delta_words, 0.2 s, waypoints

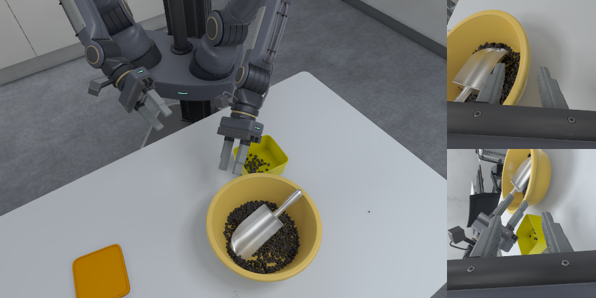R -160 579 541, 66 39 -64, -49 87 2, 48. L 8 655 446, -26 58 -77, -65 49 58, 40. Camera 778, -1 79 61, 100 1 0

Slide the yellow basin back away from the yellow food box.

R right 1 near 1 tipaway 0 L left 3 down 1 tipnear 1
